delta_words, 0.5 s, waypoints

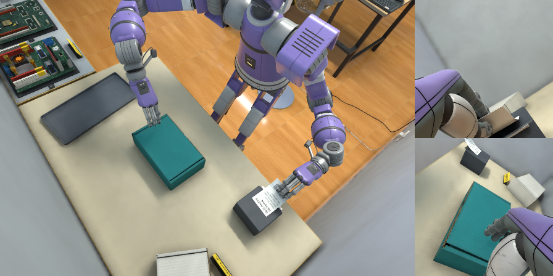R -123 827 575, -3 100 6, 49 7 -87, 96, tips 15 -12 123, 21 106 124, 4 106 126, -13 107 121. L 340 845 291, -59 67 -44, 54 74 41, 0, tips 15 -41 123, 21 -52 125, 5 -53 124, -12 -50 120. Base. Camera 960, 9 87 49, 99 -10 0

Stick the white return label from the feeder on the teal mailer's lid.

R down 1 near 1t500501500i499501500m501500500r500500500 L left 16 up 83 away 8 cw 9 open 1t501490496i499508497m500502499r500499501 B500500500
